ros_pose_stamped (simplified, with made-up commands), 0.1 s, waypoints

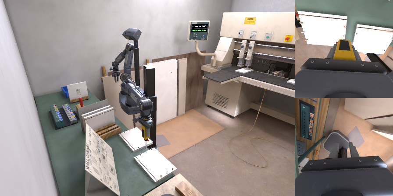R 151 -418 157, 0 0 -100, -71 -71 0, 34. L 121 796 191, 1 0 -100, 32 -95 0, 42. Base. Camera 397 1768 946, -26 -86 -43, -96 29 -1
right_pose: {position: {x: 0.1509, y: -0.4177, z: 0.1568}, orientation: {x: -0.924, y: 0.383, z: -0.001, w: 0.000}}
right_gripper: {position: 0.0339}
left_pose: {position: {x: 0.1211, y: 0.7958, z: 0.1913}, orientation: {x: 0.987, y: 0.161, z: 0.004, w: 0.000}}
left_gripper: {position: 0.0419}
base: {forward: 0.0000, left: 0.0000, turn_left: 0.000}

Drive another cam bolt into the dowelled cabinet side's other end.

right_pose: {position: {x: 0.1510, y: -0.4163, z: 0.1570}, orientation: {x: -0.923, y: 0.384, z: 0.000, w: 0.002}}
left_pose: {position: {x: 0.1214, y: 0.7961, z: 0.1943}, orientation: {x: 0.988, y: 0.153, z: 0.003, w: 0.002}}
left_gripper: {position: 0.0319}
base: {forward: -0.0002, left: -0.0002, turn_left: 0.001}
